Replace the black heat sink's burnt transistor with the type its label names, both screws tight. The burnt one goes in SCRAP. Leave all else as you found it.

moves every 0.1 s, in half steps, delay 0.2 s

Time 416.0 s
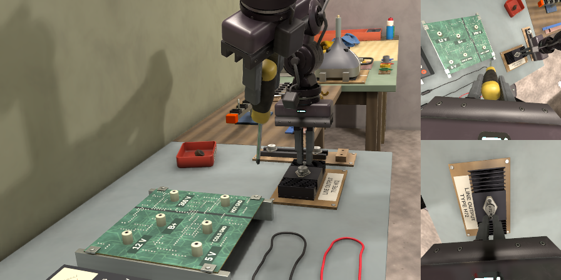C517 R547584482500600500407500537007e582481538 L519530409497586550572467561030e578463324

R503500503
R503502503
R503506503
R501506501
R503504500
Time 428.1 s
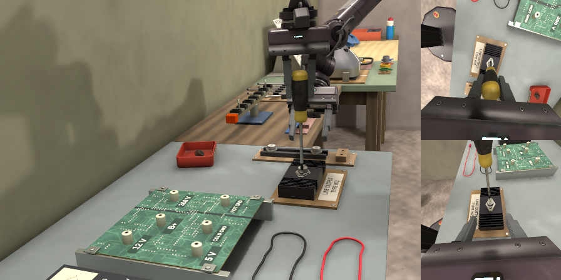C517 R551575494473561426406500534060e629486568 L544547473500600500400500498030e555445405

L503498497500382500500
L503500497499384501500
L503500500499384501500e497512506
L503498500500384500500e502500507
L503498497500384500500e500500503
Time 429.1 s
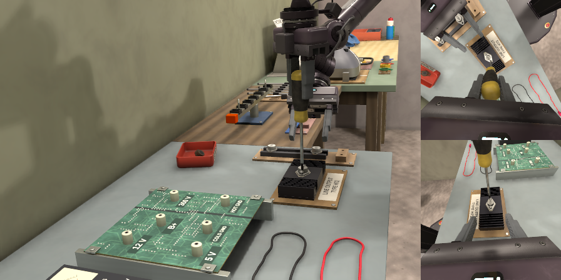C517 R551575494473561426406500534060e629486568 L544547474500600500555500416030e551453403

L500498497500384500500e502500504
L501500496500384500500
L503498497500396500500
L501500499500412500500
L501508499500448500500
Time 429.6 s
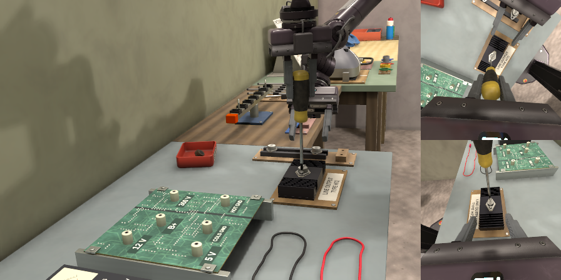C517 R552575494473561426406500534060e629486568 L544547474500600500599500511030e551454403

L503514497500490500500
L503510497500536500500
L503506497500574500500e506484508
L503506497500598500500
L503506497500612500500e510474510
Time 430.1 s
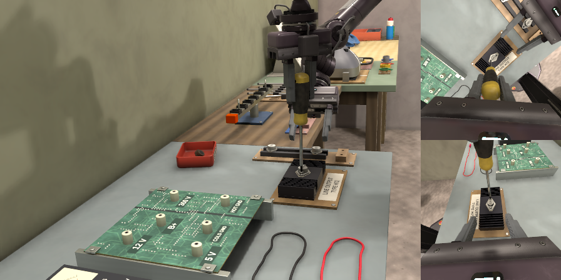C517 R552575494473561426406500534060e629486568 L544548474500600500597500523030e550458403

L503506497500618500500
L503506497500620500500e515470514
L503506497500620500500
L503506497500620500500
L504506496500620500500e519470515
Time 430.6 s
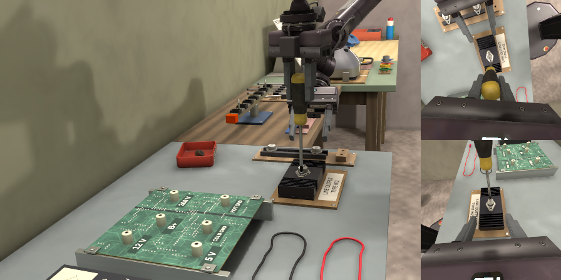C517 R552575494473561426406500534060e629486568 L544548474500600500567500426030e553450405

L504506496500620500500
L503506497500620500500
L503506497501620499500e525470520
L503506497501618499500
L504506496501620501500
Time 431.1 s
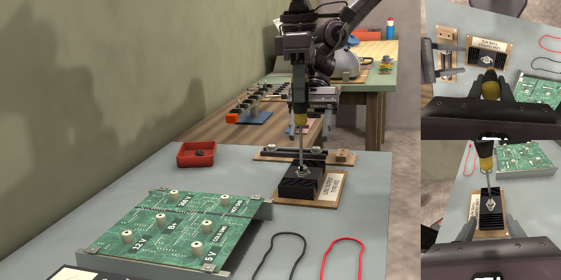C517 R552575494473561426406500534060e629486568 L544548474500600500452500412030e560439410

L504506496500620500500e512492514
L503506497500620500500e500504506
L503506497501620499500e497508503
L503506497501620499500e496508502
L503506497501618499500e493510502
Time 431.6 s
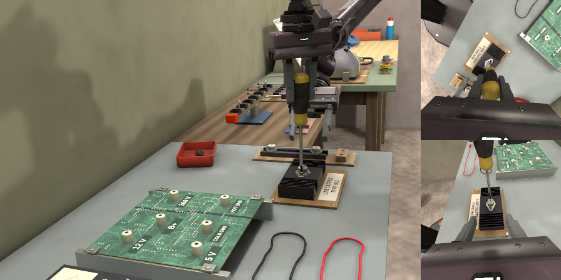C517 R552575494473561426406500534060e629486568 L544548474500600500400500493030e563435412

L503506497500616500500e493510502
L503506497500608500500e489516498
L503506497501590499500e487516496
L501498496501554499500
L503490497501514499500
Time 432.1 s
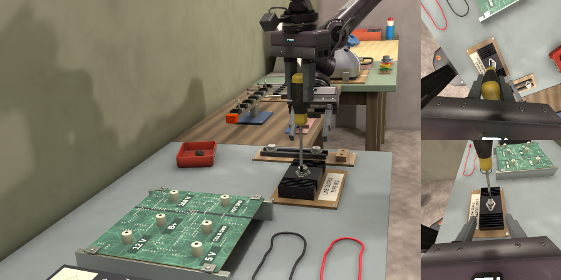C517 R552575494473561426406500534060e629486568 L544548474500600500451500587030e562437411

L503488497500466500500
L503492497500428500500
L503498497500404500500
L503500497500390500500
L501498496500384500500
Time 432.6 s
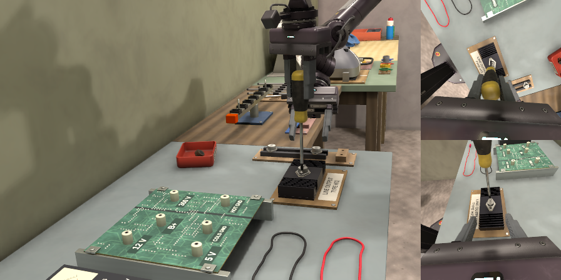C517 R552575494473561426406500534060e629486568 L544547474500600500427500568030e560438409

L500498497500384500500
L503498497500384500500
L504498498500384500500e486530495
L501498499500384500500e492522500
L501498499499384501500
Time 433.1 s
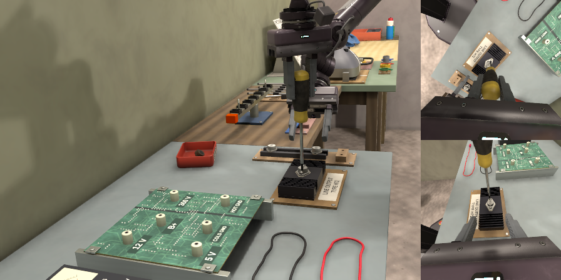C517 R551575494473561426406500534060e629486568 L544547473500600500411500455030e553448404

L503500497499384501500
L503500497500384500500e494516500
L503498497500382500500e499506501
L501498499500384500500e502498504
L501498499501384501500e502500504
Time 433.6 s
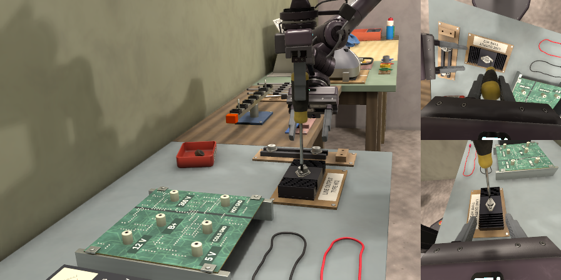C517 R551575494473561426406500534060e629486568 L544547473500600500490500400030e551453403

L501498499500384500500e502498504
L503498497500384500500e500504506
L501498499500382500500e500504506
L501500499500382500500e500502503
L501498499500386500500e500502503
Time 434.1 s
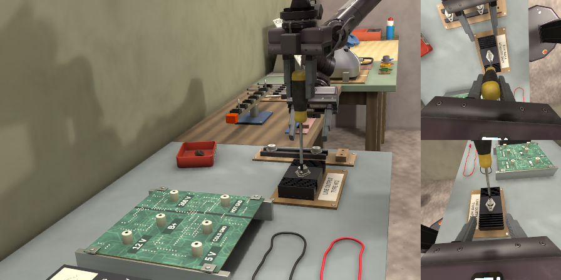C517 R551575494473561426406500534060e629486568 L544547474500600500585500448030e551453404

L503498497500396500500e502498504
L501500496500412500500e502500504
L503506497500448500500
L501514499
L501510499
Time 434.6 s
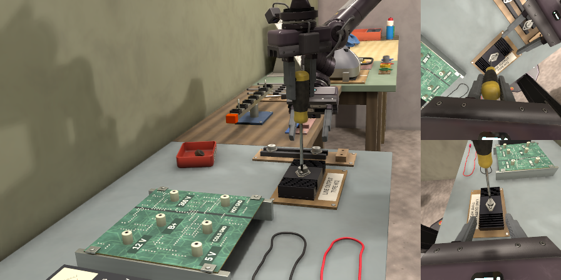C517 R552575494473561426406500534060e629486568 L544548474500600500592500539030e551453404

hold
hold
L503506497500538500500
L503506497500578500500
L503506497500600500500e512476511
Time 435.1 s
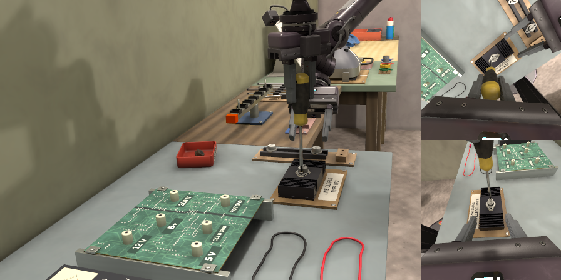C517 R552575494473561426406500534060e629486568 L544548474500600500592500538030e551454404

L503506497500612500500
L503506497500618500500e516470512
L503506497500620500500
L504506496500620500500e520470516
L504506496501620501500
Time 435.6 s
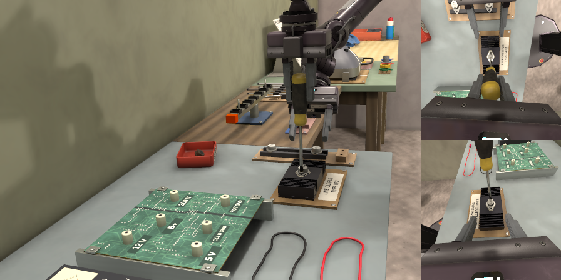C517 R552575494473561426406500534060e629486568 L544548474500600500582500443030e555447406

L503506497500620500500
L503506497500618500500e525472523
L503506497500618500500
L503506497500620500500e515488514
L503506497501620499500e502502504
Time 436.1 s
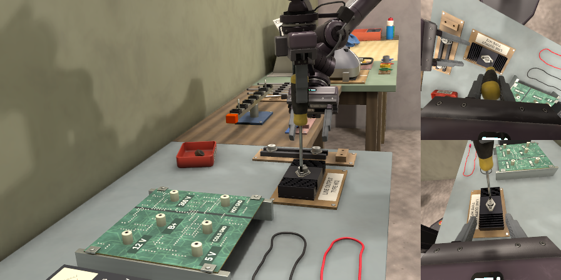C517 R551575494473561426406500534060e629486568 L544548474500600500484500401030e561438410

L501506496501620499500e496506499
L503506497501620499500e494508500
L503506497501618499500e494508500
L503506497501618499500e499504504
L503506497501620499500e500502506
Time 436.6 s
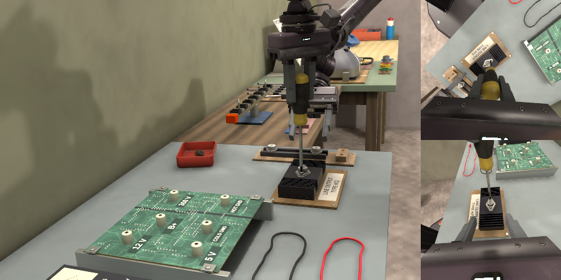C517 R551575494473561426406500534060e629486568 L544549474500600500404500471030e563436412

L503506497500620500500e497506503
L503506497500618500500e493512499
L503506497501606499500e487516496
L503504497501590499500e486516495
L503498497501554499500
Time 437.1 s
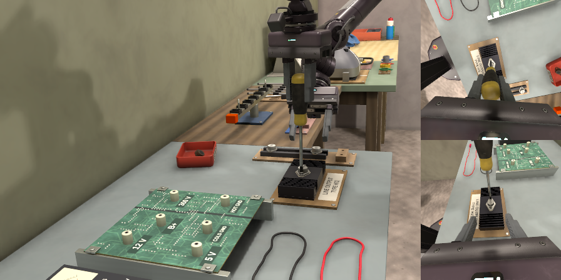C517 R552575494473561426406500534060e629486568 L544549474500600500431500573030e563436412

L503490497500514500500
L503488497500466500500
L504492496500428500500
L503498497500404500500
L501500499500390500500
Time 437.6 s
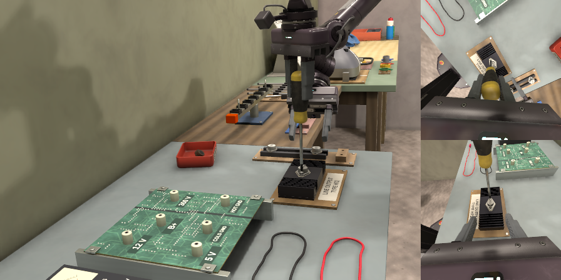C517 R552575495473561426406500534060e629486568 L544547474500600500434500575030e560438409

L501498499501384501500
L503498497501384501500
L503498497500384500500
L503498497500384500500e487528496
L503498497500384500500
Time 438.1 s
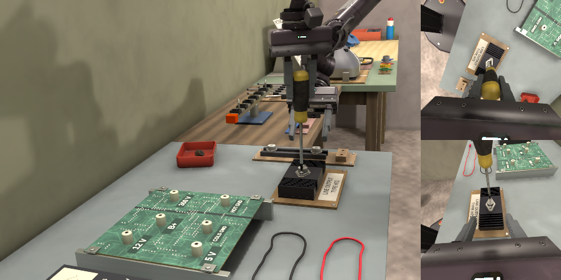C517 R551575494473561426406500534060e629486568 L544547474500600500401500487030e555445405

L503498497500384500500
L503500497500384500500e490528499
L501500499500382500500e499508504
L501498499500382500500e502500504
L504498498500384500500e500502503
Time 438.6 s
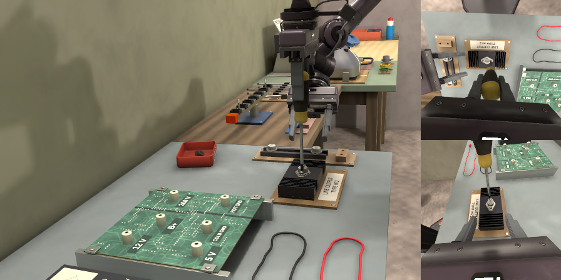C517 R551575494473561426406500534060e629486568 L544547473500600500468500405030e551453403

L503498497500384500500e502500507
L500498497500384500500e502500507
L501498499500384500500e500504506
L501498499500384500500e502500504
L501500499500384500500e500504503
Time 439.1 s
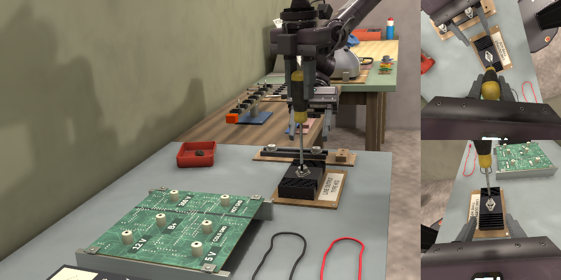C517 R551575494473561426406500534060e629486568 L544547474500600500572500430030e551453403

L503498497500386500500e500502503
L503498497500396500500
L500500497500412500500
L500508497500448500500
L501514496500488500500
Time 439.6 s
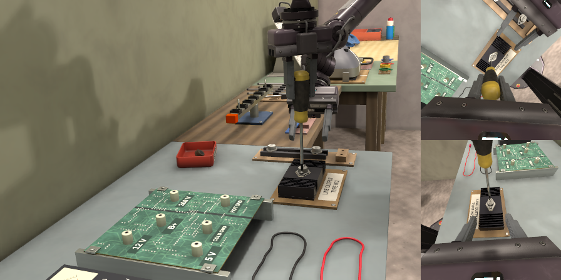C517 R551575494473561426406500534060e629486568 L544547474500600500596500527030e551454403

L504510498500534500500
L504506498500574500500
L503506497500600500500e509478508
L503506497500612500500
L503506497500618500500e515470514
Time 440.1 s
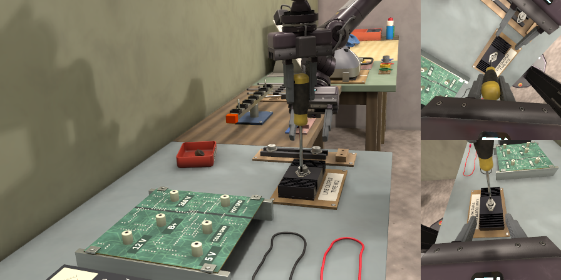C517 R552575494473561426406500534060e629486568 L544549474500600500600500505030e551456404

L503506497500620500500
L503506497500620500500
L504506496500620500500e519470518
L504506496500620500500
L504506496500620500500
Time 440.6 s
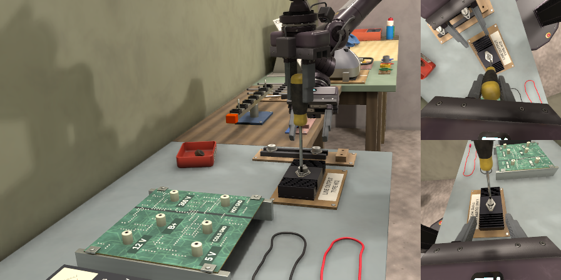C517 R552575494473561426406500534060e629486568 L544549474500600500539500408030e556445407

L503506497500620500500e525472520
L503506497500620500500
L503506497500618500500
L503506497500618500500e513488515
L503506497500620500500e502500507
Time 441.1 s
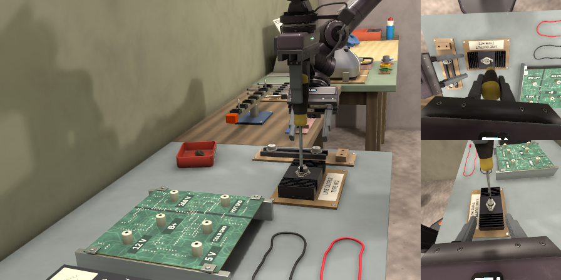C517 R552575494473561426406500534060e629486568 L544549474500600500434500425030e562436411

L503506497501620499500e496506502
L501506496501620499500e494508500
L503506497501620499500e496508502
L503506497500620500500e497508503
L503506497500616500500e499506504
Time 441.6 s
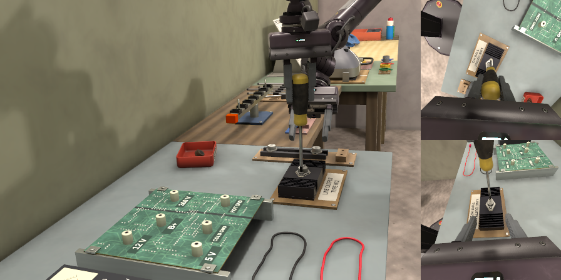C517 R551575494473561426406500534060e629486568 L544549474500600500404500527030e563436412

L503506497501606499500e493510499
L503506497501590499500e489514498
L503506497501554499500
L503506497501520499500
hold
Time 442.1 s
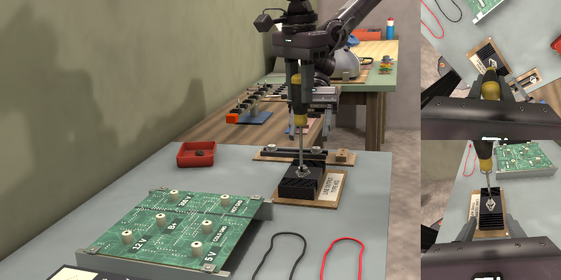C517 R551575494473561426406500534060e629486568 L544549474500600500454500589030e562436411

L503506497500502500500
L503504497
L503498497
L503490497500496500500
L503488497500464500500
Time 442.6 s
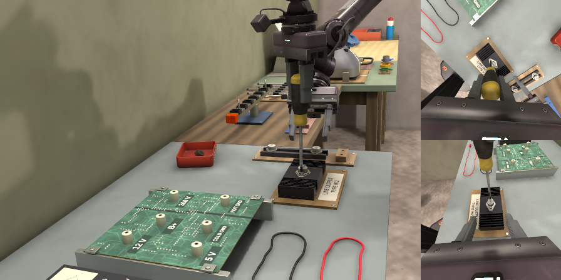C517 R552575494473561426406500534060e629486568 L544549474500600500458500591030e562436411

L504492496500428500500
L504498496500402500500
L501498499501390501500
L501498499501386501500
L501498496500384500500
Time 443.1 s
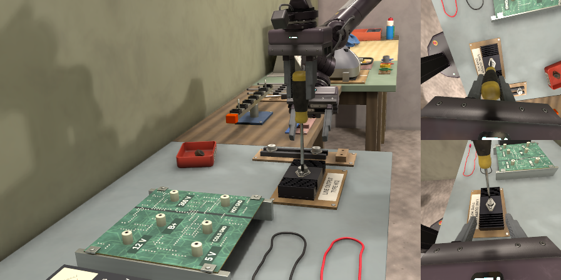C517 R551575494473561426406500534060e629486568 L544547474500600500409500542030e558441408

L503500497500382500500
L503500497500382500500
L503498497500384500500
L501498499500384500500
L501498499500384500500e494518500
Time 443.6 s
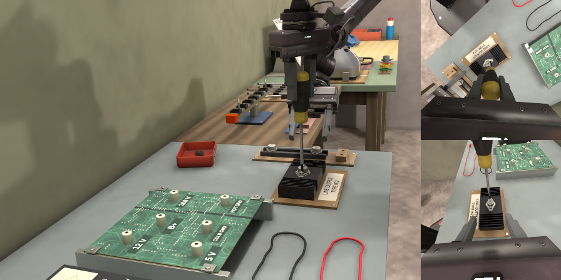C517 R551575494473561426406500534060e629486568 L544547473500600500417500445030e553449404

L503498497500384500500e499506504
L504498498500384500500e502500504
L501500499500384500500e502500507
L501498499500384500500e502500507
L501498499500384500500e502500504
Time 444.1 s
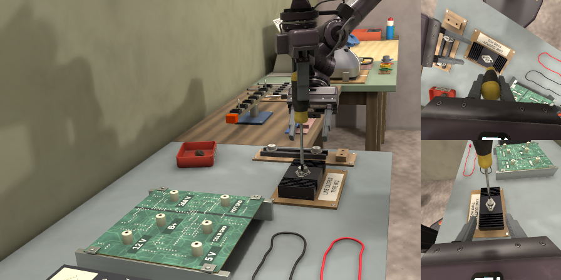C517 R552575494473561426406500534060e629486568 L544547474500600500513500401030e551453403

L503498497500384500500e499508504
L503498497500382500500e500502506
L500498497500382500500e500502506
L501498499500386500500e502500504
L501500499500396500500
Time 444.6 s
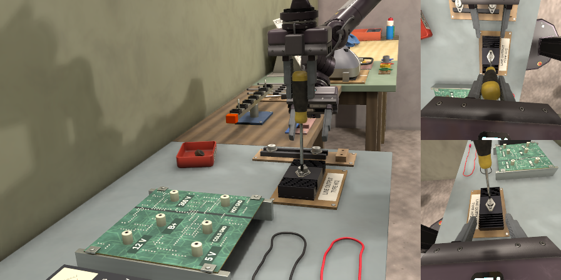C517 R551575494473561426406500534060e629486568 L544547474500600500598500479030e551453403

L503500497500412500500
L501508496500448500500
L501514496500490500500
L503508497500536500500
L504506498500574500500
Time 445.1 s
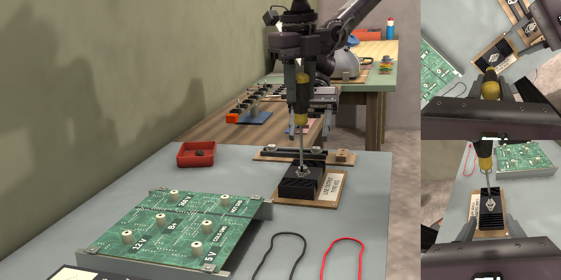C517 R551575494473561426406500534060e629486568 L544549474500600500591500541030e550457403

L503506497500598500500
L503506497500612500500
L503506497500618500500e513472512
L504506498500620500500
L503506497500620500500e516470515
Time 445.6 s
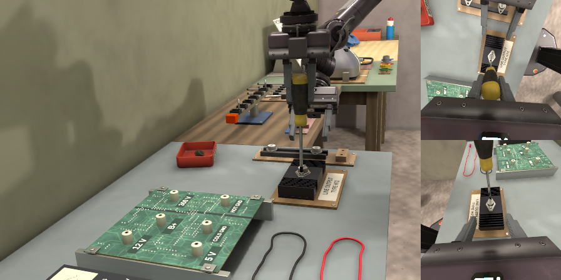C517 R552575494473561426406500534060e629486568 L544549474500600500593500463030e551453404

L503506497500620500500
L503506497500620500500
L503506497500620500500e522470518
L504506496500620500500
L504506496500620500500
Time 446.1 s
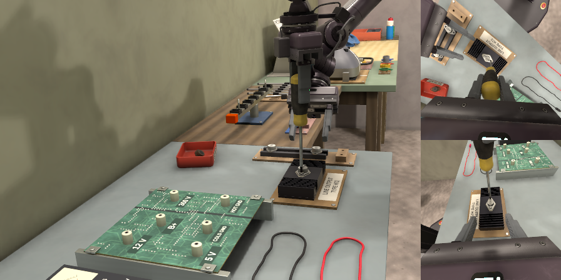C517 R552575494473561426406500534060e629486568 L544549474500600500507500400030e556444407

L503506497500620500500e528472523
L503506497500620500500e519484518
L503506497500620500500e504498507
L501506496501618499500e497506503
L501506496501618499500e496506502
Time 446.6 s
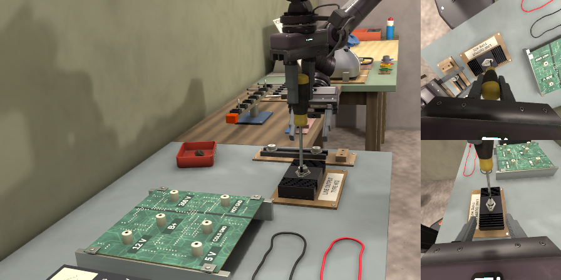C517 R552575494473561426406500534060e629486568 L544549474499600500413499451030e563436412

L503506497500620500500e497506503
L503506497500620500500e499506504
L503506497500618500500e496508502
L503506497500606500500e489514498
L503504497501590499500e487516496
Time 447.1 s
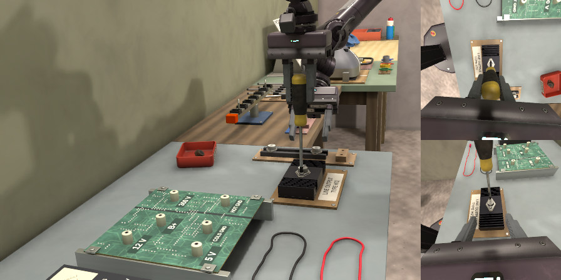C517 R552575494473561426406500534060e629486568 L544549474500600500418500557030e563436412

L501498496501554499500e490512493
L503490497500514500500
L503488497500468500500
L503492497500428500500
L503498497500402500500
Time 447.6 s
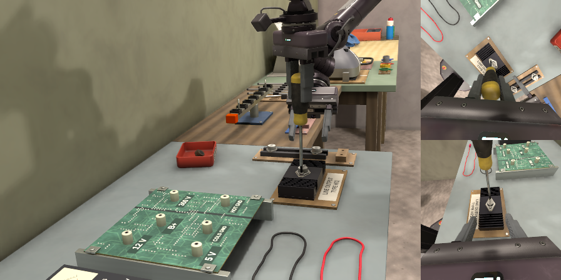C517 R551575494473561426406500534060e629486568 L544548474500600500453500588030e561437410

L501498499500390500500
L503498497500386500500
L503500497501384501500
L503498497501384501500
L503498497500384500500e487528496
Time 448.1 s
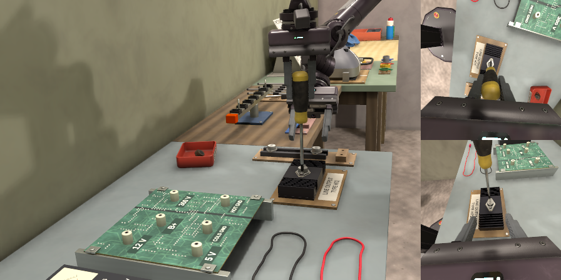C517 R551575494473561426406500534060e629486568 L544548474500600500400500510030e556444406

L503498497500384500500
L501498499500384500500
L501500499500382500500e494516500
L501500499500384500500e499506504
L504498498500384500500e502500504
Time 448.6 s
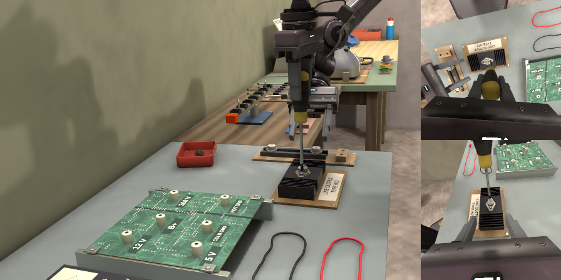C517 R551575494473561426406500534060e629486568 L544547474500600500448500414030e551453403

L503498497500384500500e500504503
L501498499500384500500e500502506
L501498499500382500500e500502506
L503498497500382500500e502500504
L503498497500384500500e502500504
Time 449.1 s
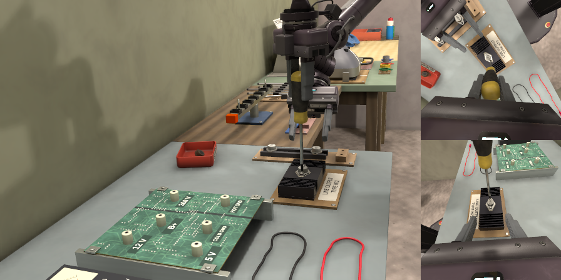C517 R551575494473561426406500534060e629486568 L544547474500600500564500423030e551454404

L500498497500384500500e502500504
L501498499500386500500e502500507
L501498499500396500500e500502506
L501500499500412500500
L501508496500448500500
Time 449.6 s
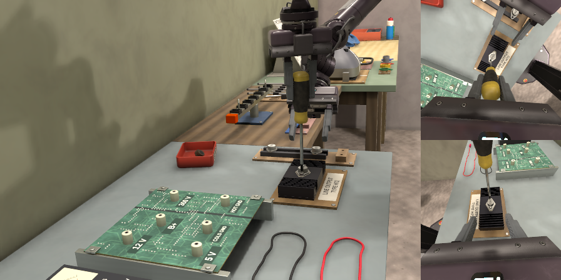C517 R551575494473561426406500534060e629486568 L544547474500600500598500519030e551453404

L501514496
L503510497
L503506497500500500500
L503506497
hold
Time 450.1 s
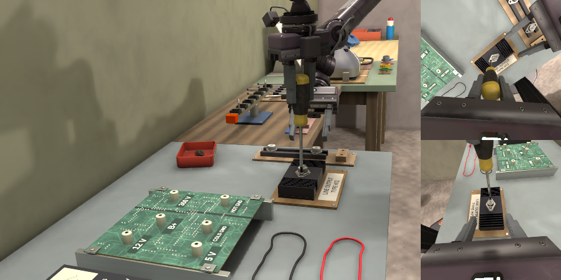C517 R552575494473561426406500534060e629486568 L544549474500600500591500542030e550456404

L503506497500506500500
L503506497500530500500
L503508497500560500500e507486510
L503508497500590500500e512476511
L503508497500610500500e512476511
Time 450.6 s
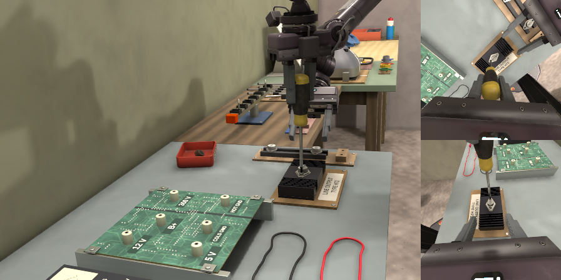C517 R552575494473561426406500534060e629486568 L544549474500600500596500527030e551455404

L503508497500618500500e513474512
L503508497500620500500e516472515
L503508497500620500500e517472516
L504508496500620500500e519472518
L504508496500620500500e522470518
